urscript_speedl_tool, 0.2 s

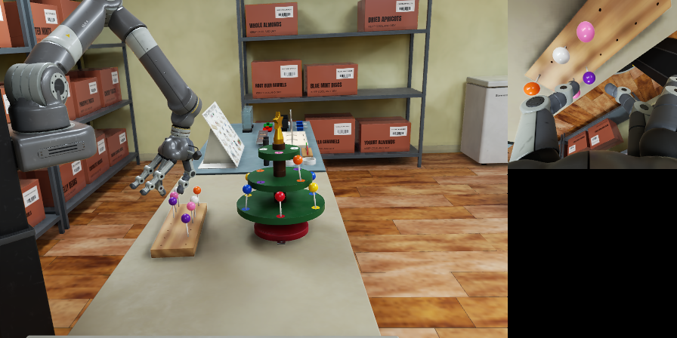R -284 451 1341, -23 97 -4, -67 -19 -72, 46, tips 0 -36 176, 30 125 157, 0 33 179, -30 122 159. Base. Camera 580, -1 28 96, 100 4 0

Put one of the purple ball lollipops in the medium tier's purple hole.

speedl(in_tool([0.004, -0.008, 0.040, 0.00, 0.00, 0.00]), a=5)
rq_move(193)
set_thumb([0.000, 0.024, 0.001])
set_index([0.000, 0.000, 0.000])
set_middle([0.000, -0.028, 0.000])
set_ring([0.000, -0.006, 0.006])
set_base([0.000, 0.000, 0.00])
